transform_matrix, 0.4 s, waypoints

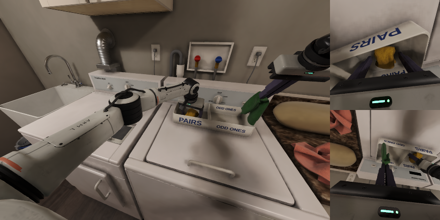R 657 -165 1175, 55 11 -83, -19 98 0, 3. L 741 106 943, 43 -4 -90, 10 99 0, 100. Base. Camera 151 35 1363, 76 33 -56, 40 -92 0
right matrix: -0.810 -0.194 0.554 0.657 -0.160 0.981 0.109 -0.165 -0.564 0.000 -0.826 1.175; gripper: 0.003
left matrix: -0.896 0.102 0.432 0.741 0.093 0.995 -0.043 0.106 -0.434 0.002 -0.901 0.943; gripper: 0.100
base: 0.000 0.000 0.000

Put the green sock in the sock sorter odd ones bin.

right matrix: -0.810 -0.194 0.554 0.733 -0.160 0.981 0.109 -0.155 -0.564 0.000 -0.825 1.143; gripper: 0.000
left matrix: -0.896 0.102 0.432 0.730 0.092 0.995 -0.043 0.107 -0.434 0.002 -0.901 1.018
